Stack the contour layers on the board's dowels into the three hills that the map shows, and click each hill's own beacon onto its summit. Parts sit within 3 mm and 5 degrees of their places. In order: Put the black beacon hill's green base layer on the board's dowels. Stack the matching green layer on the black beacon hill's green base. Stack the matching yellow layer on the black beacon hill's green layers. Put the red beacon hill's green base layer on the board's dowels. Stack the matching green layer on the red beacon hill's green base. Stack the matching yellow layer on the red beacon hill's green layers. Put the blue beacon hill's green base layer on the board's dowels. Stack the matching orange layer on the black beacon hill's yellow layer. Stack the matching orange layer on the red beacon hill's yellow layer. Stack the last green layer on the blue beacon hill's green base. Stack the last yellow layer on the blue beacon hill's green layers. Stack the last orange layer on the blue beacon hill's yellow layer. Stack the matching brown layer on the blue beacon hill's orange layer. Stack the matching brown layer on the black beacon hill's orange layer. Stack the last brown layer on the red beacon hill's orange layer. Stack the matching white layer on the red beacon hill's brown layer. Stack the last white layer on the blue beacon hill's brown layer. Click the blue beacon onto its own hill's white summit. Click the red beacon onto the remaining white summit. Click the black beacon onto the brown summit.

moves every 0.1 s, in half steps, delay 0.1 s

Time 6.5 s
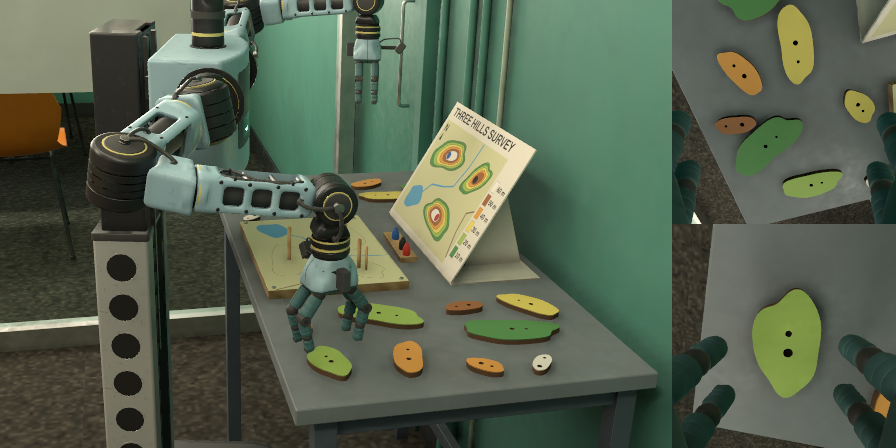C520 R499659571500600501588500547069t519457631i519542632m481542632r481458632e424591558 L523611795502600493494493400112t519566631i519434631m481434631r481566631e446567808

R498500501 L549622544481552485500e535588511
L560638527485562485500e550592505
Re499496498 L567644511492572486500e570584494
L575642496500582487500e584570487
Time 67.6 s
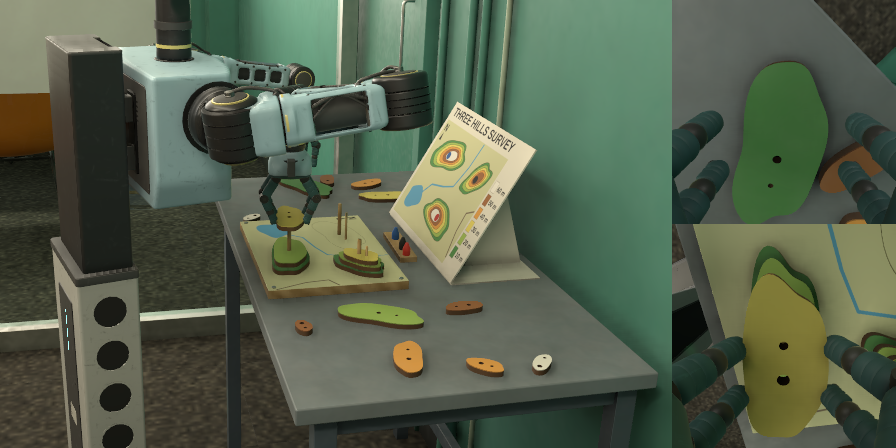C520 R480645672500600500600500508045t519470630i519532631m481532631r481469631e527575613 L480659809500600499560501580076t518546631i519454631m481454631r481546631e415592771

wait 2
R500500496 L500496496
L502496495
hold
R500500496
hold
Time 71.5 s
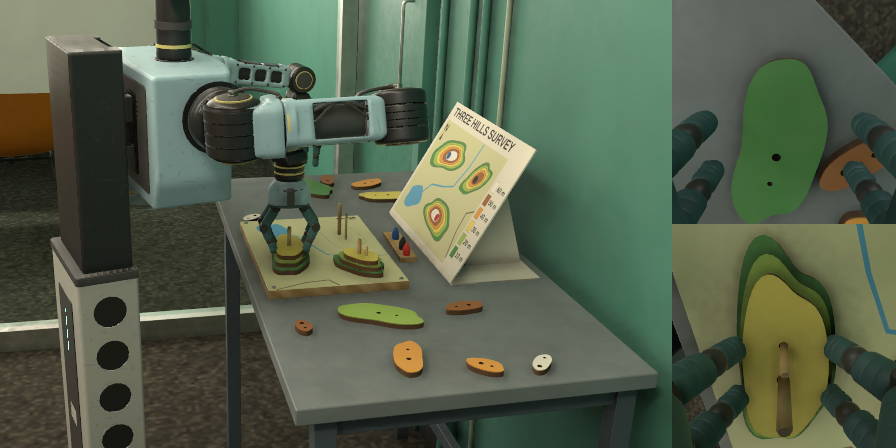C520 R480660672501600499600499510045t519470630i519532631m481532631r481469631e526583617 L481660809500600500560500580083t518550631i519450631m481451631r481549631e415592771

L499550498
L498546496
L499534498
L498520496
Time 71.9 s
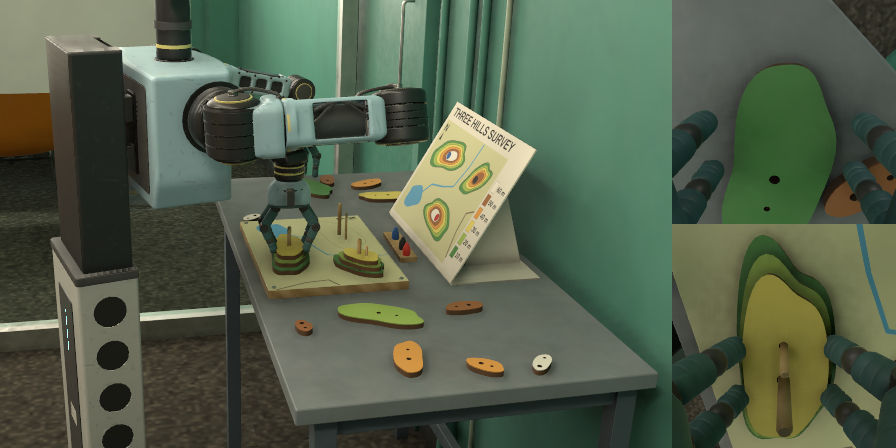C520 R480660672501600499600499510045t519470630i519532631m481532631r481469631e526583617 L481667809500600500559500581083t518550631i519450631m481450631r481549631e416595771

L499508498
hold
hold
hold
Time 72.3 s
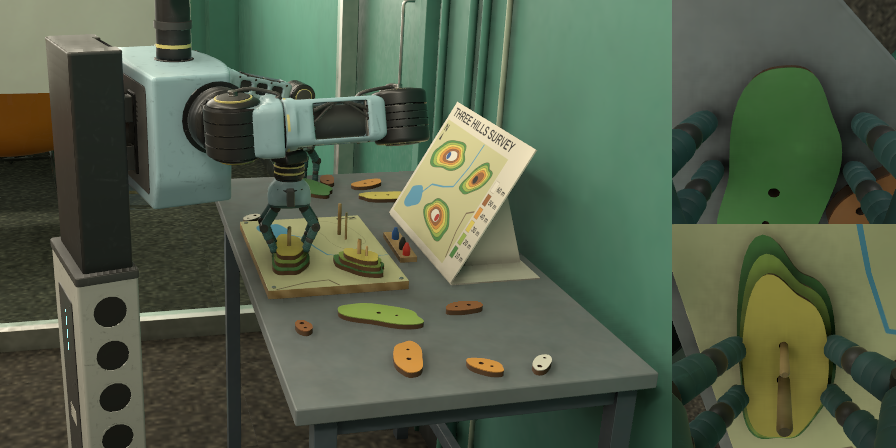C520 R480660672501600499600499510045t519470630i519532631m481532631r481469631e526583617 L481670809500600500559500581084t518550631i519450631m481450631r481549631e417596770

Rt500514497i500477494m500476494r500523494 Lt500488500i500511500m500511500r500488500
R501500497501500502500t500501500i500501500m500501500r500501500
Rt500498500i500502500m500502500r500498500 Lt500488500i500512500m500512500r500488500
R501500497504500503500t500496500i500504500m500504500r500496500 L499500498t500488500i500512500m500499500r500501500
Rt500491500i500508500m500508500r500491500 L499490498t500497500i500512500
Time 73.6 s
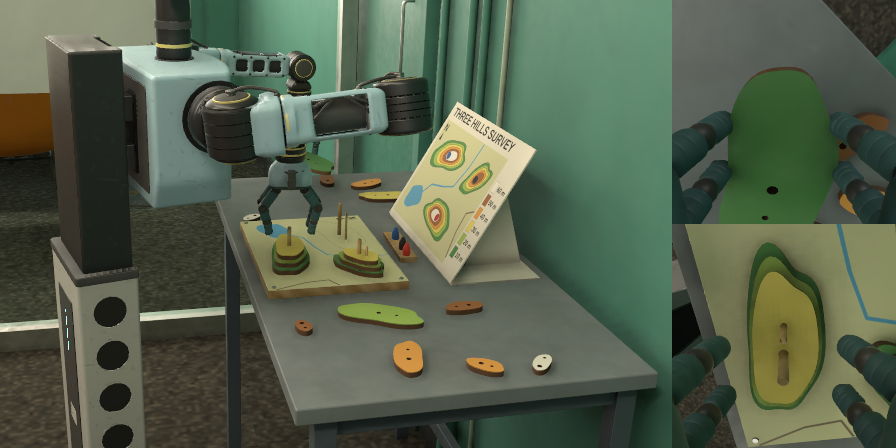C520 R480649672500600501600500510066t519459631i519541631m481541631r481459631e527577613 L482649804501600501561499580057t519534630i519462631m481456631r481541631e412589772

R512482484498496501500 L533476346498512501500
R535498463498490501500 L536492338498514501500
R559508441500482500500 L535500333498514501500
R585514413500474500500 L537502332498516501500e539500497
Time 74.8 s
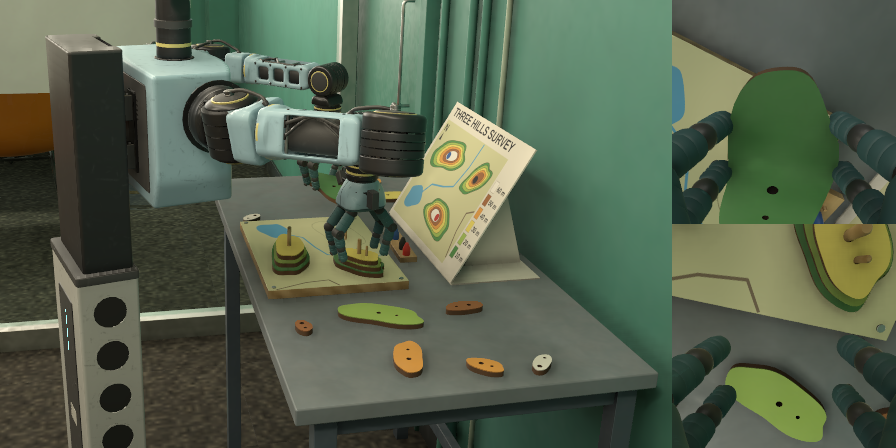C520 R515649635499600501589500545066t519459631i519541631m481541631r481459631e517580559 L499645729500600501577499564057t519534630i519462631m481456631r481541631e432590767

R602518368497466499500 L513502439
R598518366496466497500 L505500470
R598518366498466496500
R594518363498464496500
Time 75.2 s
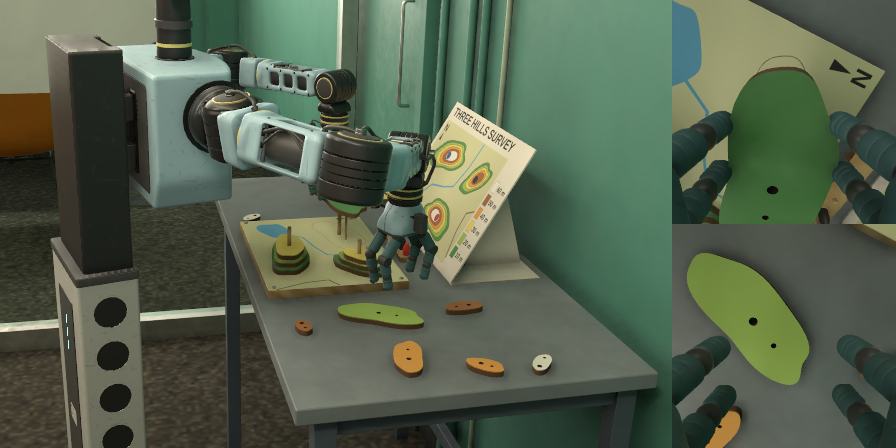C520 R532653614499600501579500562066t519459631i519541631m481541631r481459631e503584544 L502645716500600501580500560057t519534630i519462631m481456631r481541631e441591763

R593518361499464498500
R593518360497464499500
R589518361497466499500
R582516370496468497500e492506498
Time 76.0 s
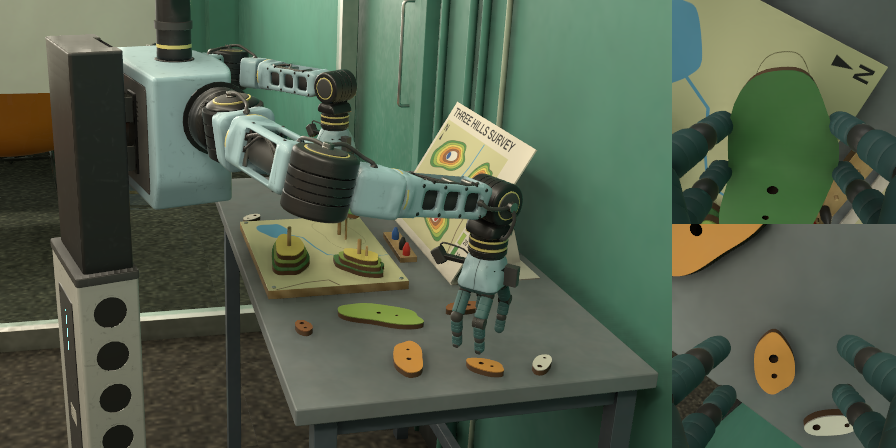C520 R559659573499600501552500586066t519459631i519541631m481541631r481459631e493587537 L502645716500600500580500560057t519534630i519462631m481456631r481541631e441591763

hold
hold
Li501545484m501547486r501455486
hold
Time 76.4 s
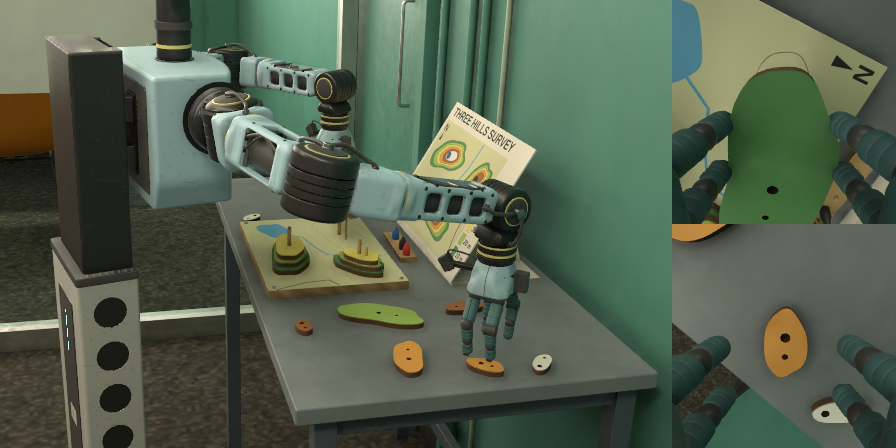C520 R562659569500600500550500587066t519459631i519541631m481541631r481459631e493587538 L502645716500600500580500560057t519534630i519462631m481456631r481541631e441591763

R498498501
Li501545484m501547486r501455486
Li501545484m501547486r501455486
R497496504 L495500503i501545484m501547486r501455486
Li501545484m501547486r501455486
L495500503i501545484m501547486r501455486
Li501545484m501547486r501455486
R496498502 Li501545484m502547486r502455486
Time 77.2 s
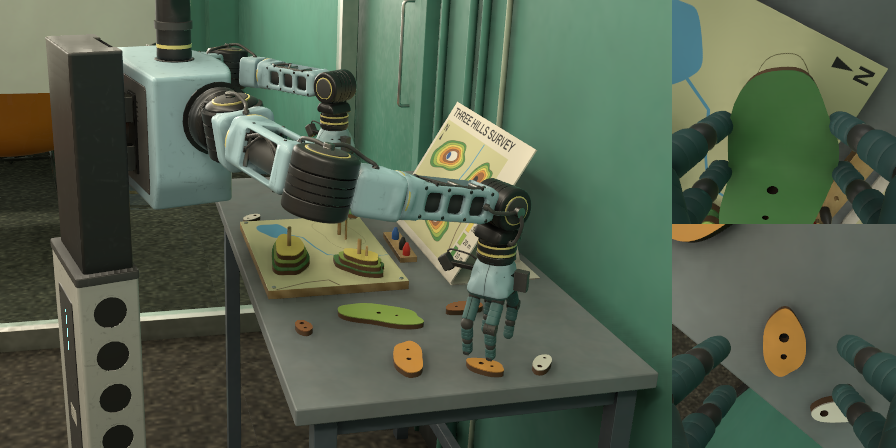C520 R562659570500600500550500587066t519459631i519541631m481541631r481459631e494587538 L502646716500600500580500560057t519534630i519462631m481456631r481541631e441591763

Li502545484m502547486r502455486
Li502545484m502547486r502455486
Rt500509500i500491500m500491500r500509500 Lt499472493i502545484m502547486r502455486
Rt500505500 L497500504495502498500i502545484m502547486r502455486
Rt500501500i500498500m500499500r500502500 L497500504491502496500i502545484m502547486r502455486
Rt500504500i500496500m500496500r500504500 L498502505488502495500i502545484m502547486r502455486
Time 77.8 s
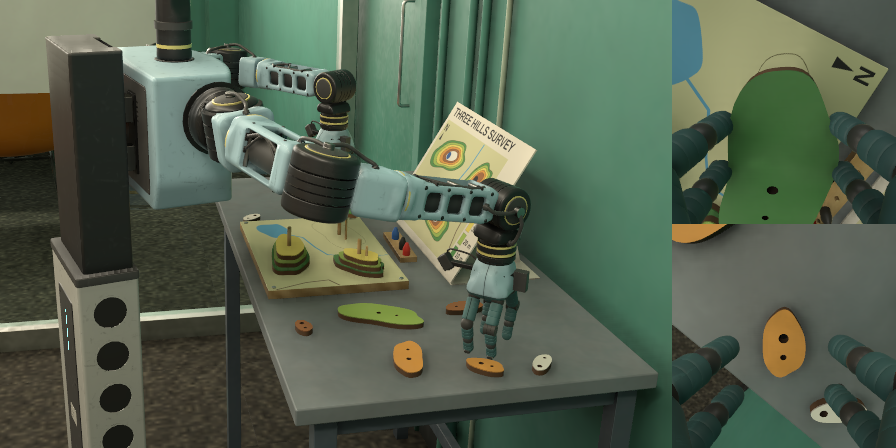C520 R561659570500600500550500587054t519464631i519535631m481535631r481465631e494587538 L502646716501600499580500560057t519534630i519462631m481456631r481541631e440591763

Rt500513498i500483497m500483497r500517497 L498502505490502494500i502545484m502547486r502455486
Rt500502500i500498500m500498500r500502500 L497506504i502545484m502547486r502455486
Rt500500499i500501500m500501500r500499500 L498508501496500497500i502545484m502547486r502455486
Rt500497501m500505501r500495501 L498510501i502545484m502547486r502455486
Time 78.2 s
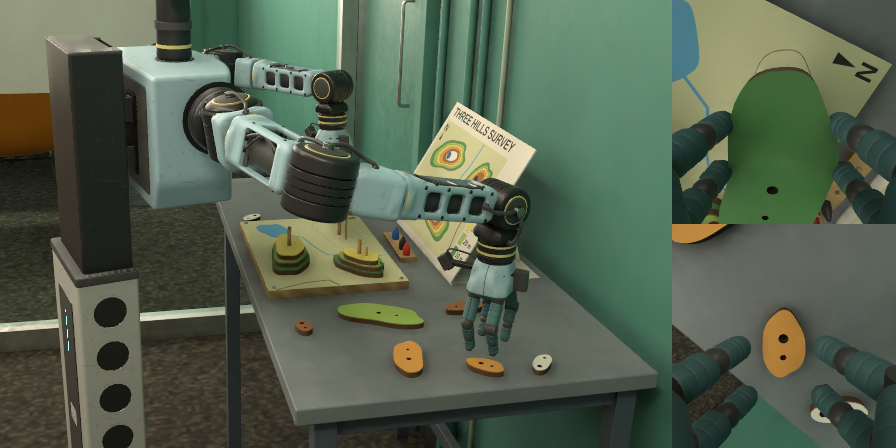C520 R561659570500600500550500587041t519470631i519527631m481528631r481472631e494587538 L502647717503600494581501559057t519535630i519462631m481456631r481541631e438592765

Rm500502500 L498510501i502545484m502547486r502455486
Ri500501500 L496510502i502545484m502547486r502455486
L496508502i502545484m502547486r502455486
Li502545484m502547486r502455486
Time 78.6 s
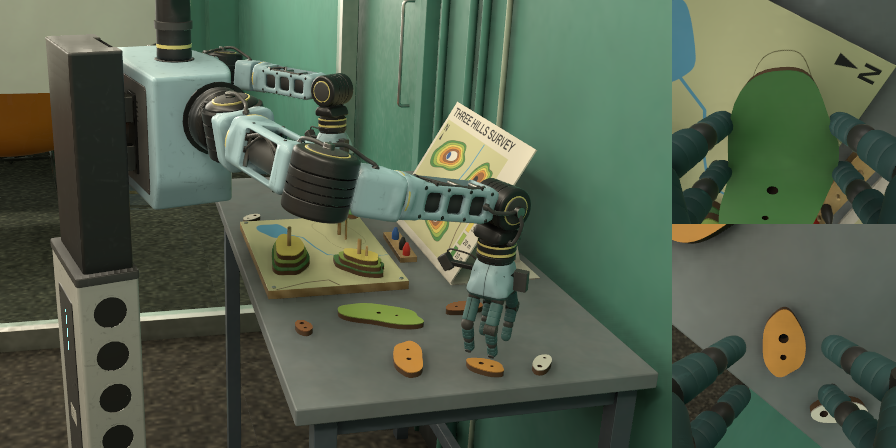C520 R561659570500600500550500587046t519469632i519531631m481531631r481469631e494587538 L502648717503600494580501559057t519535630i519462631m481456631r481541631e437593765

Li502545484m502547486r502455486
Li502545484m502547486r502455486
Li502545484m502547486r502455486
Li502545484m502547486r502455486
Li502545484m502547486r502455486
L497506499i502545484m502547486r502455486
L497514499i502545484m502547486r502455486
L497524499i502545484m502547486r502455486
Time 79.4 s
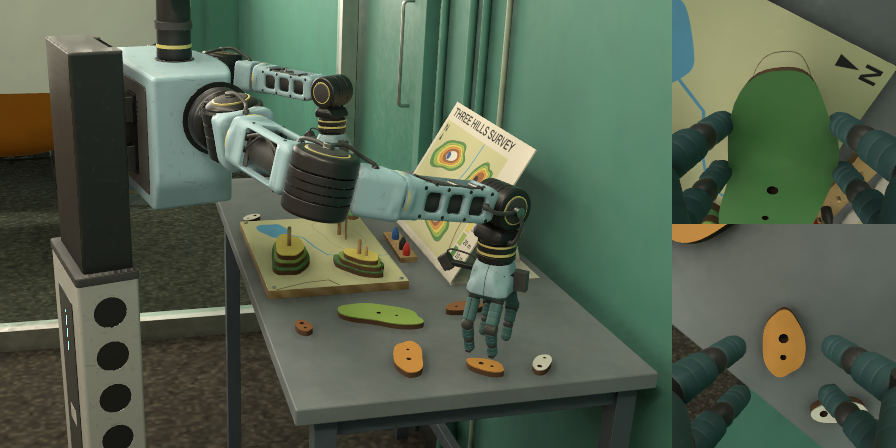C520 R561659570500600500550500587046t519469632i519531631m481531631r481469631e494587538 L502649717503600494580501559057t519535630i519462631m481456631r481541631e437593765

L496532502i502545484m502547486r502455486
L496536502i502545484m502547486r502455486
L496538502i502545484m502547486r502455486
L498538501i502545484m502547486r502455486
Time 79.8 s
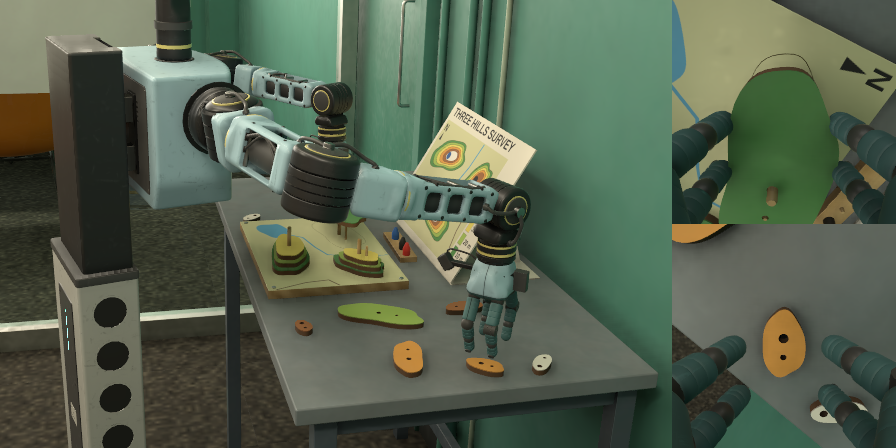C520 R561659570500600500550500587046t519469632i519531631m481531631r481469631e494587538 L502654717503600493580502559057t519535630i519462631m481456631r481541631e437595764

L498540501i502545484m502547486r502455486
L497540499i502545484m502547486r502455486
L498538501i502545484m502547486r502455486
L496532500i502545484m502547486r502455486
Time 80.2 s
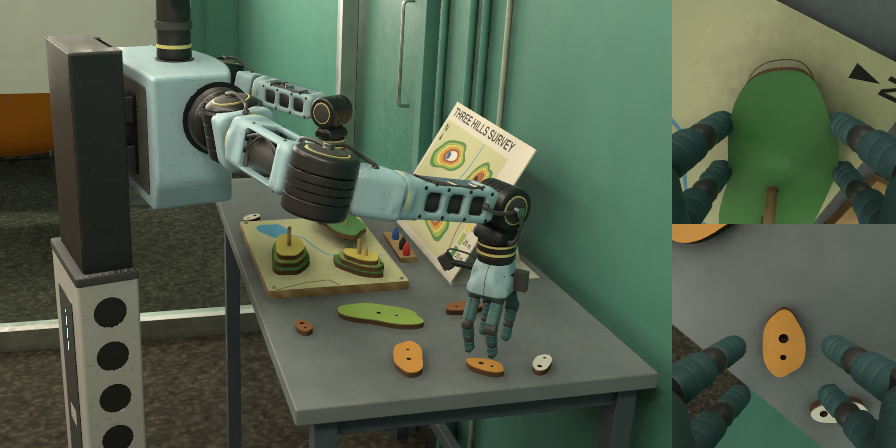C520 R561659570500600500550500587046t519469632i519531631m481531631r481469631e494587538 L502660717503600494580502559057t519535630i519462631m481456631r481541631e437598764

L498524501i502545484m502547486r502455486
Li502545484m502547486r502455486
Li502545484m502547486r502455486
L496502500i502545484m502547486r502455486
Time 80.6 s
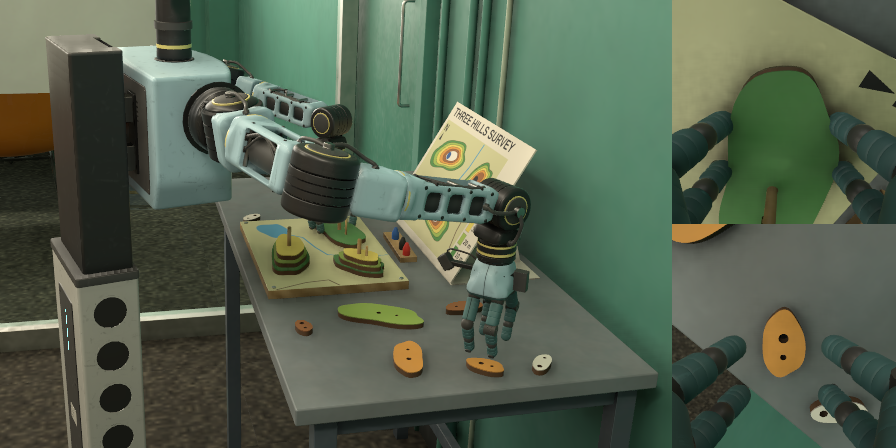C520 R561659570500600500550500587046t519469632i519531631m481531631r481469631e494587538 L502665717503600494580501559057t519534630i519462631m481456631r481541631e437600763

Li502545484m502547486r502455486
Li502545484m502547486r502455486
Li502545484m502547486r502455486
R498504501i500499500m500499500 Li502545484m502547486r502455486
R498518501 Li502545484m503547486r502455486
R500534500 Li502545484m503547486r503455486
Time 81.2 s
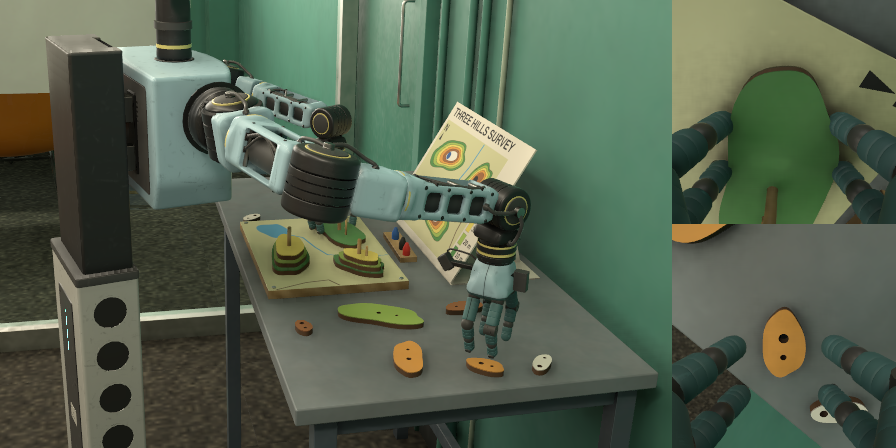C520 R561659570500600500550500587046t519469632i519531631m481531631r481469631e494587538 L502665717503600494580501559057t519535630i519462631m481456631r481541631e437600763

R500548500 Li502545484m503547486r503455486
R499550498 Li502545484m503547486r503455486
R497542499500500500500 Li502545484m503547486r503455486
R496530500 Li503545484m503547486r503455486
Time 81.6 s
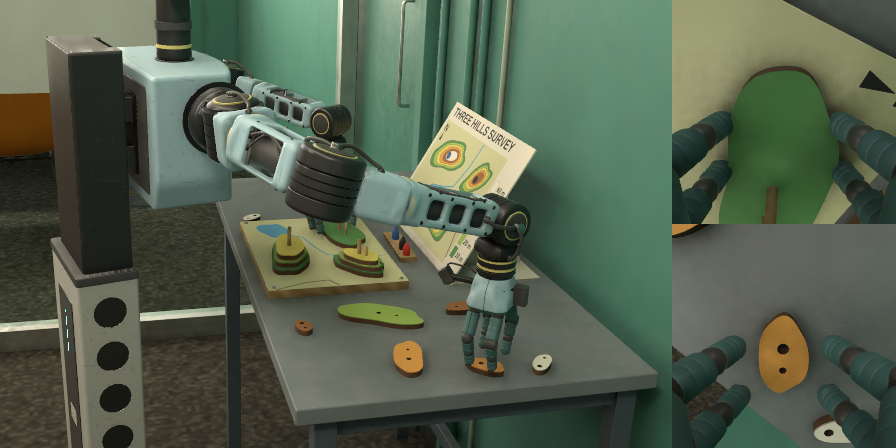C520 R562666570500600500550500587046t519469632i519531631m481531631r481469631e496587539 L502665717503600494580501559057t519535630i519462631m481456631r481541631e437600763

Li503545484m503547486r503455486
Li503545484m503547486r503455486
Rt500501500r500501500 Li503545484m503547486r503455486
L498502501i503545484m503547486r503455486
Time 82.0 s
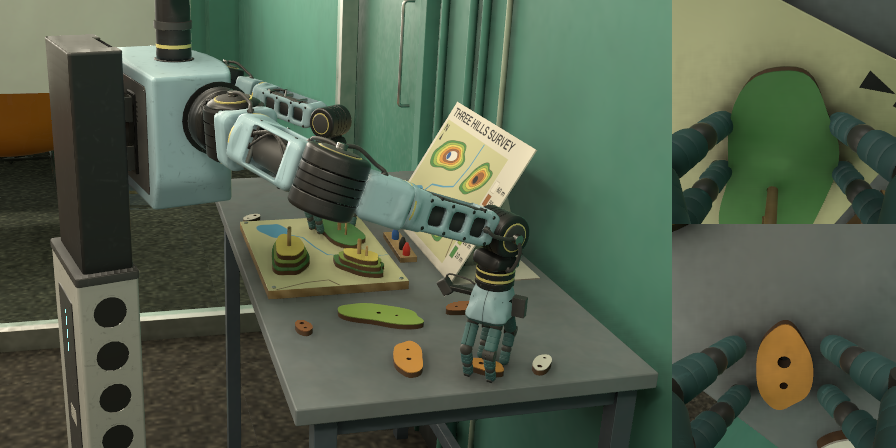C520 R562669570500600500550500587046t518469631i519531631m481531631r481469631e497587539 L502665717503600494580501559057t519535630i519462631m481456631r481541631e437600763

Li503545484m503547486r503455486
Rt500504500i500496500m500496500r500504500 Lt499476495i502539488m502541490r502461490
Rt500513500i500488500m500488500r500512500 L498502501503500501500t500490499i501517498m501518499r501483499
Rr500512500 L498502501506500503500t500501500i500499500m500499500r500501500
Rt500506498i500492498m500492498r500508498 L500502500509500504500t500503500i500497500m500497500r500503500
Rt500510497i500484495m500484495r500516495 L500502500510500506500t500504500i500496500m500496500r500504500
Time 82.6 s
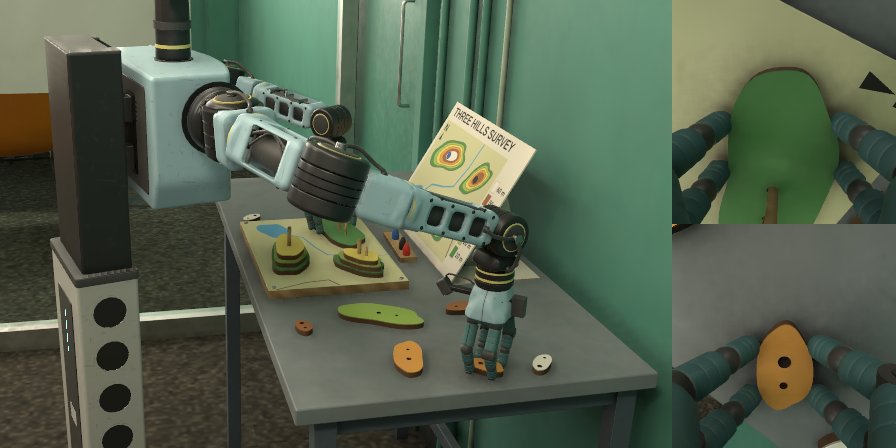C520 R561669569500600500550500587028t519478632i519522631m481523631r481477632e497587539 L502665717502600496580500559060t519536630i519460631m481454631r481543631e438600763

R498494501t500515494i500477491m500476491r500524491 L499500498t500513500i500490500m500490500r500510500
R498480501m500478492 L497498499t500513500i500489500
R496450505 L497488499503500501500t500508501i500489500m500497500r500504500
R494416510 L496476502i500496500m500504500
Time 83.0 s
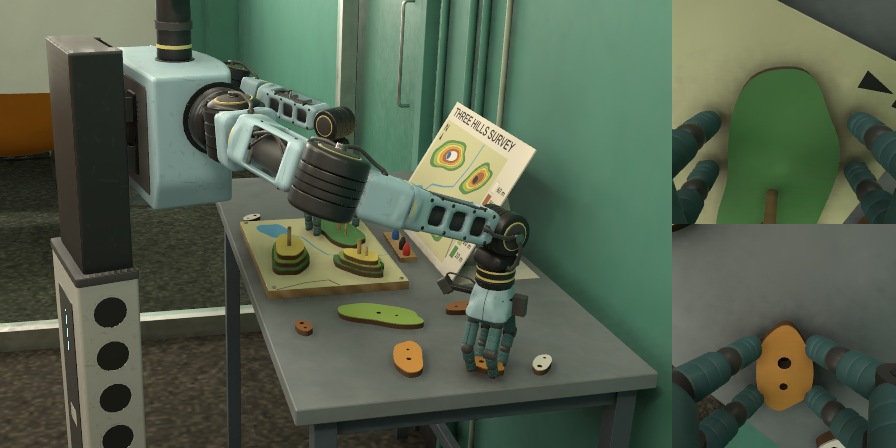C520 R562668570500600500549500587025t519480630i519520630m481521630r481479631e496587539 L502665717500600500580500559082t519549631i519451631m481446631r481551631e440600762

R481394533 L496448502t500499500i500501500r500498500
R468388558500502500500 L496418502r500498500e503464505
R452406592500504500500 L498396501e500450509
R439432619498506501500 L498384501e505450504
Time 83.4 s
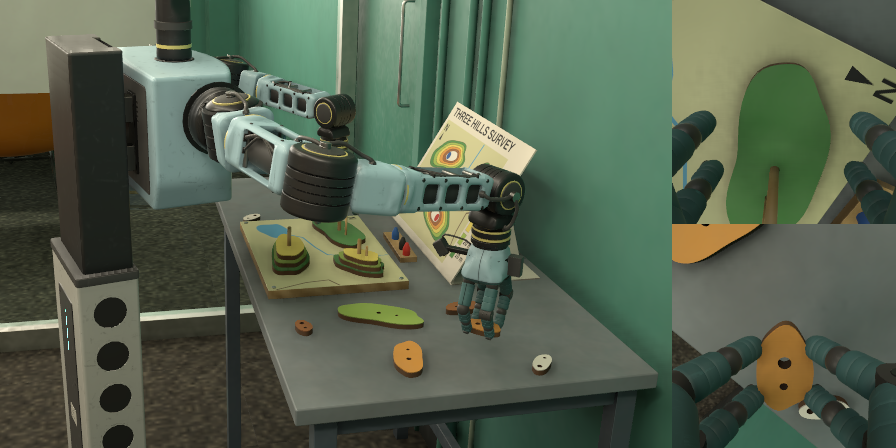C520 R559652575500600500550500587025t519480630i519520630m481521630r481479631e493587537 L502656717500600501580500559083t519549631i519450631m481450631r481550631e440597762

R429462638499506503500 L495392503i500501500e504458503
R424482645499506503500 L490408507498498501500e497464504
R421494649501506502500 L475438525498494501500
R419500650501506502500 L452466546500488500500
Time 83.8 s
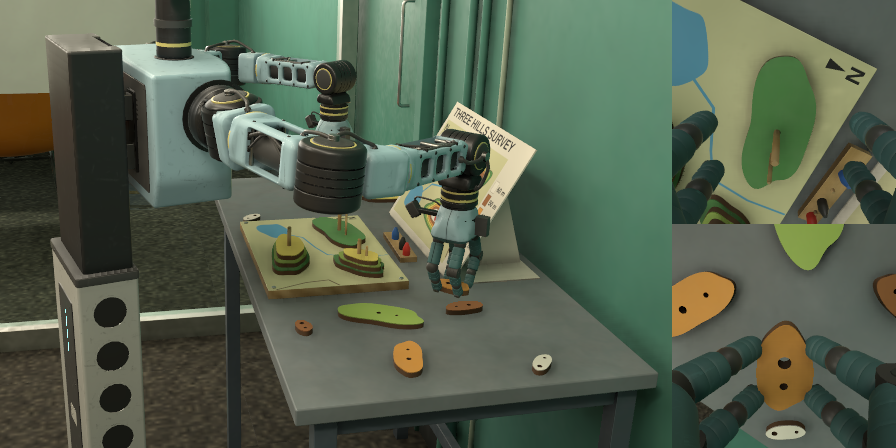C520 R549646597500600499553501585025t519480630i519520630m481521630r481479631e497585539 L501640718500600500580500560082t519549631i519451631m481451631r481550631e440589763

R419502650503506501500 L426486574500480500500
R419504653503506501500e581482579 L404496597500474500500
R419504653503506501500e586474597 L390498611501470502500
R419504650501506502500 L384500617501468502500e343490525
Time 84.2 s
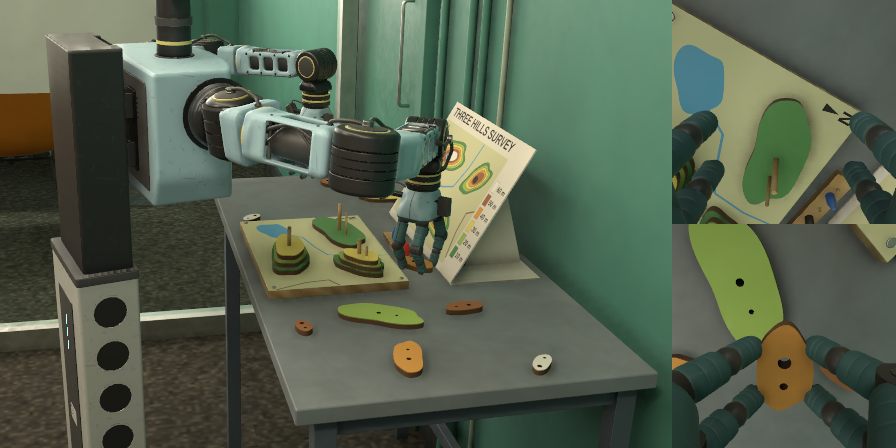C520 R536647621500600499556501583025t519480630i519520630m481521630r481479631e508582548 L490637729501600500573499568082t519549631i519451631m481451631r481550631e428587769

R420504647501506502500 L380500619499468503500
R422504646503506501500 L380500619499468503500
R424504638503506501500 L379500617499468503500
R433504625503506501500 L381500616501466502500
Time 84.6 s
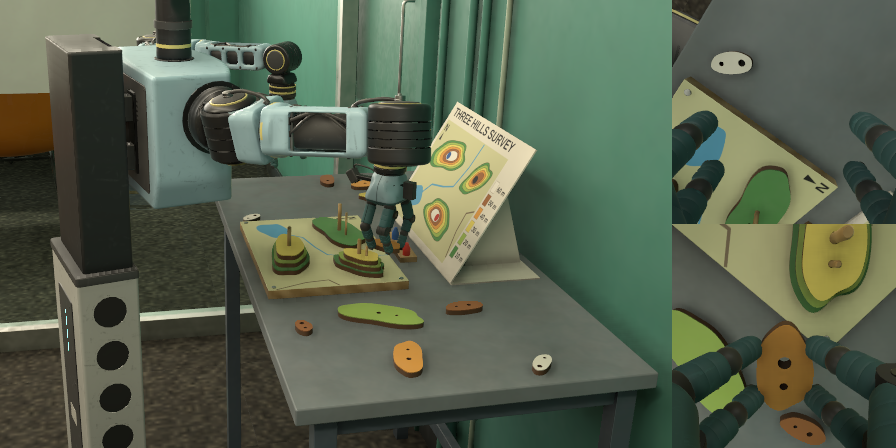C520 R524647645500600499559501581025t519480630i519520630m481521630r481479631e522577568 L471637749501600499560500580082t519549631i519451631m481451631r481549631e401586772

R448502594 L389500610501468502500
R465502562 L400500597501472502500
R480502531 L423498573501480502500
L449498545503486501500
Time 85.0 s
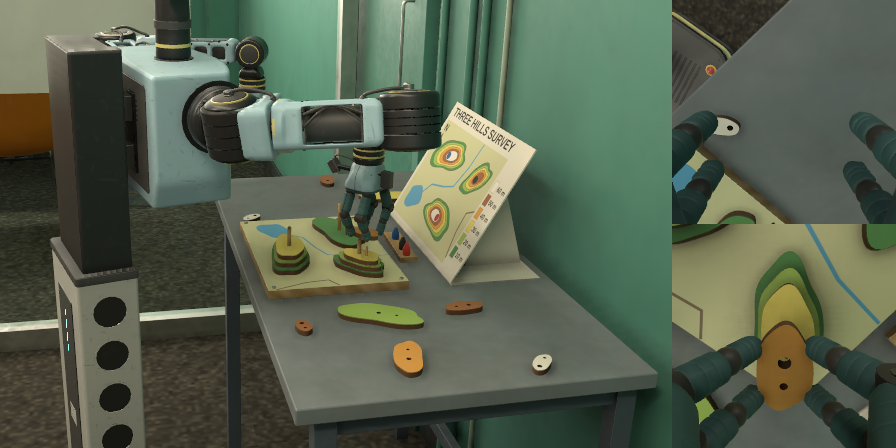C520 R517648660500600499561501579025t519480630i519520630m481521630r481479631e528577586 L454637766501600499545501589082t519549631i519451631m481451631r481549631e379584766

R496500502 L474498523
hold
hold
hold
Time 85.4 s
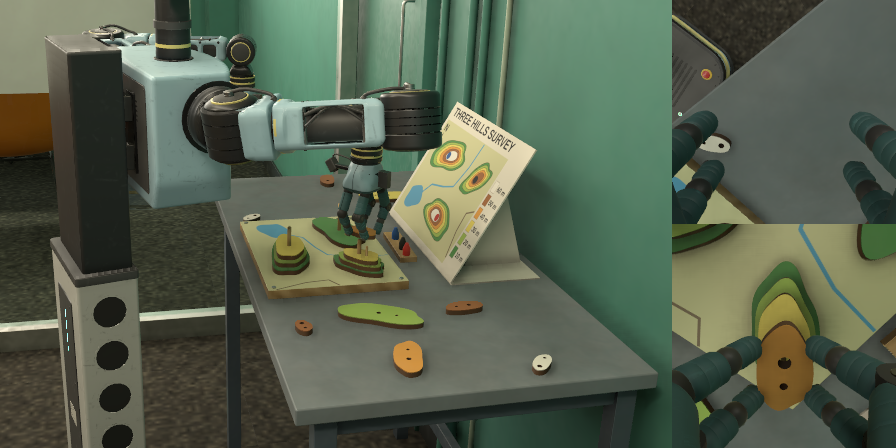C520 R516648661499600500561501579025t519480630i519520630m481521630r481479631e528577587 L449637771500600500541500591082t519549631i519451631m481451631r481549631e373583763

hold
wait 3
R502500495 L500498496
L502498495
hold
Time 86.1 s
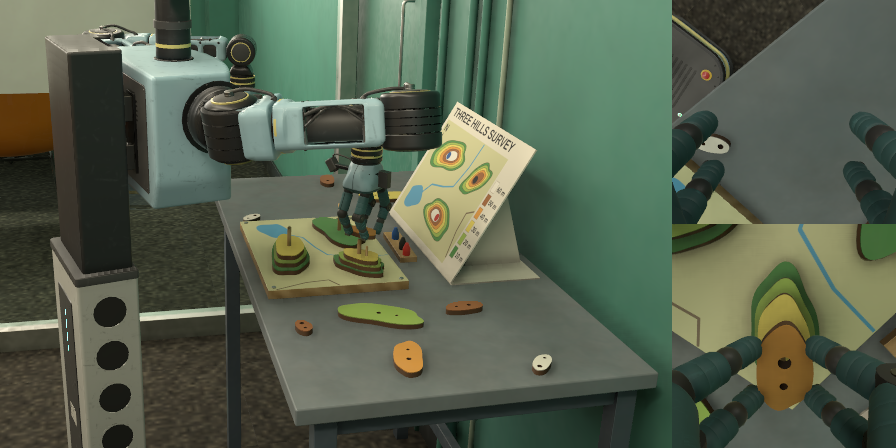C520 R516648661499600500561501579025t519480630i519520630m481521630r481479631e528577587 L449637771500600500541500591082t519549631i519451631m481451631r481549631e373583763

R500500496
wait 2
R498502496
R496504497501498497500t500512496m500478491r500522491
R496508497
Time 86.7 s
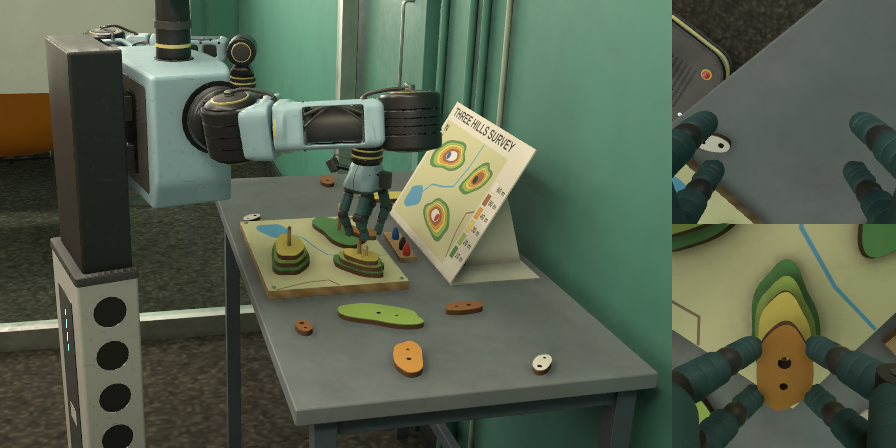C520 R516648661499600500561501579025t519480630i519520630m481521630r481479631e528577587 L450637771500600500541500591082t519549631i519451631m481451631r481549631e373583763

R499510498
R499512498
R499512498
R499510498
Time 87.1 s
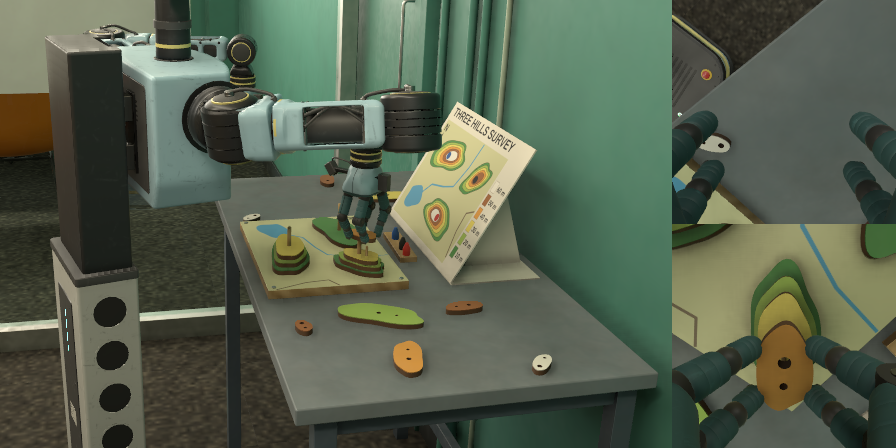C520 R516650661501600500560500580025t519480630i519520630m481521630r481479631e528578587 L450637771500600500541500591082t519549631i519451631m481451631r481549631e373583763

R499508498
hold
R498504496
hold
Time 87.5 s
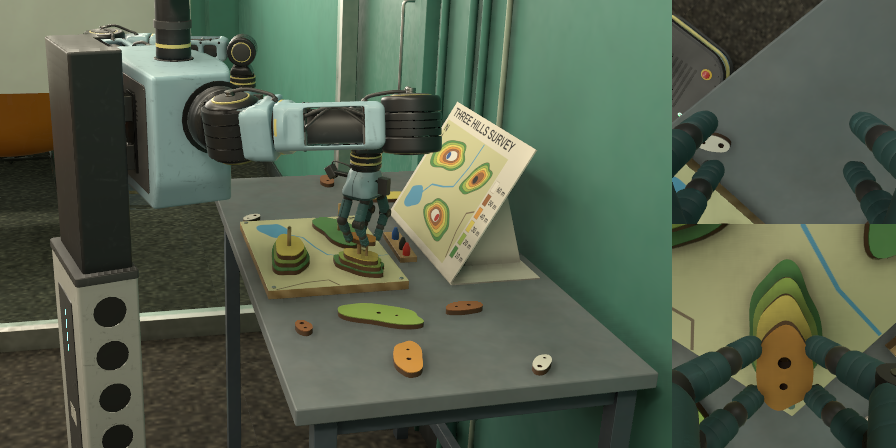C520 R516651661500600500560500580025t519480630i519520630m481521630r481479631e528579587 L450637771500600500541500591082t519549631i519451631m481451631r481549631e373583763

hold
hold
R499508498
R499516498e501502506
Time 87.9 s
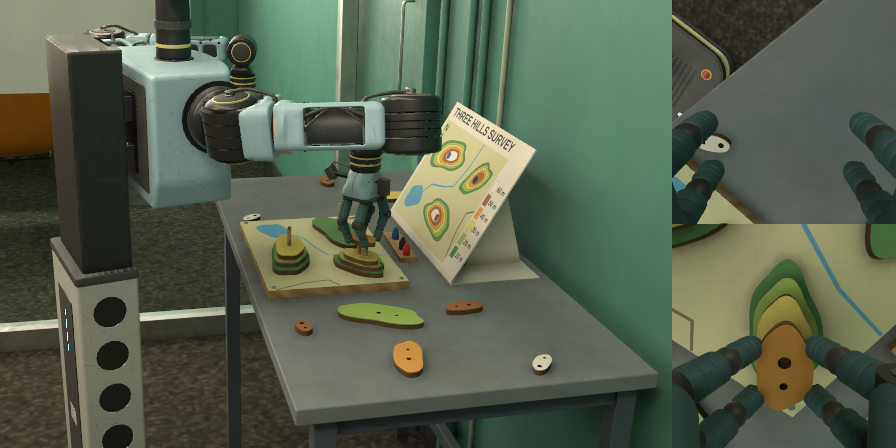C520 R516652661501600500560500580025t519480630i519520630m481521630r481479631e528579587 L450637771500600500541500591082t519549631i519451631m481451631r481549631e373583763

R499526498e502504504
R499530498
R498528496
R499520498
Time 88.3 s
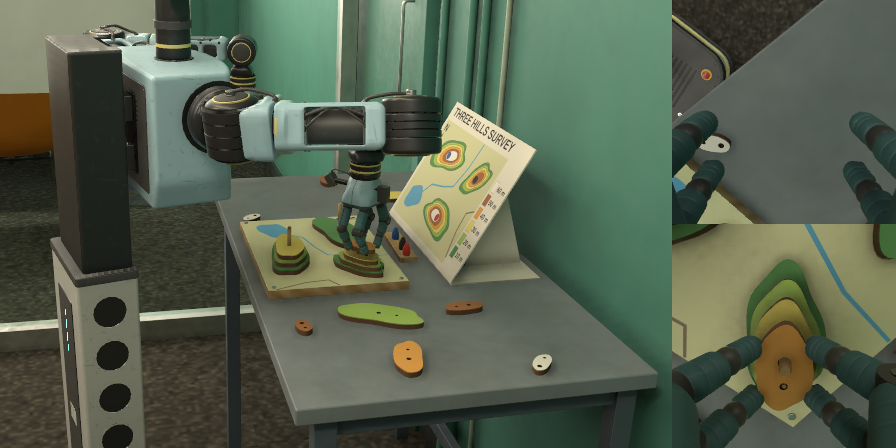C520 R516656661500600500560500580025t519480630i519520630m481521630r481479631e528579588 L450637771500600500541500591082t519549631i519451631m481451631r481549631e373583763

R499512498
hold
hold
Rt500509497i501483494m501483494r501517494
Rt500503499i500494498m500494498r500506498
